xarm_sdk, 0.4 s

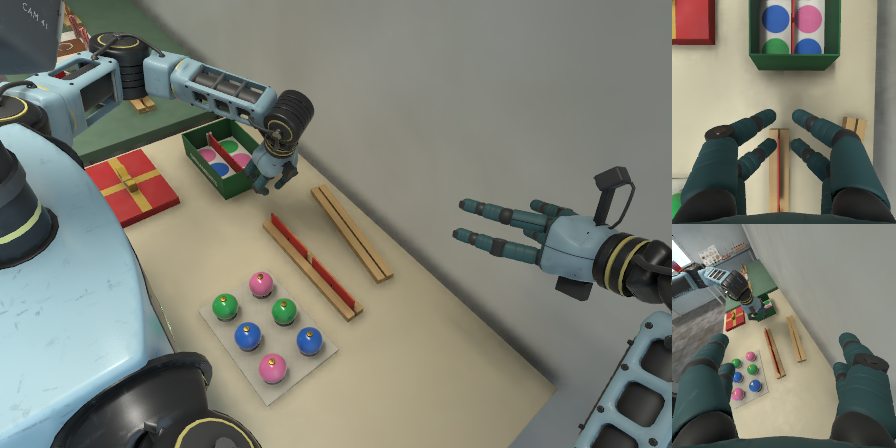R 520 -197 355, 14 88 -46, 91 -29 -30, 112, tips 19 -66 131, 19 66 131, -19 66 131, -19 -66 131. L 444 251 119, 0 37 -93, 100 0 0, 16, tips 19 16 131, 19 -16 131, -19 -16 131, -19 16 131. Base. Camera 103 -323 743, 46 48 -75, 77 -63 7
right.set_servo_cartesian([520.5, -197.1, 354.9, -146.8, -57.0, 43.3])
right.set_gripper_position(850)
right.move_thumb(18.6, -65.9, 131.2)
right.move_index(18.6, 65.7, 131.2)
right.move_middle(-18.6, 65.7, 131.2)
right.move_ring(-18.6, -65.7, 131.2)
left.set_servo_cartesian([443.6, 250.7, 119.1, -179.8, -21.5, 89.9])
left.set_gripper_position(119)
left.move_thumb(18.6, 16.0, 131.1)
left.move_index(18.6, -15.9, 130.8)
left.move_middle(-18.6, -15.8, 130.7)
left.move_ring(-18.6, 15.6, 130.8)
base.move(0.0, 0.0, 0.0)

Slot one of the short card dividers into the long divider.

right.set_servo_cartesian([520.3, -197.6, 354.9, -146.8, -57.0, 43.3])
left.set_servo_cartesian([436.6, 150.8, 107.7, -179.9, -21.2, 89.7])
left.set_gripper_position(123)
left.move_thumb(18.6, 16.7, 130.3)
left.move_index(18.6, -15.5, 130.8)
left.move_middle(-18.6, -15.5, 130.7)
left.move_ring(-18.6, 15.0, 130.8)
base.move(-0.2, -0.1, 0.0)
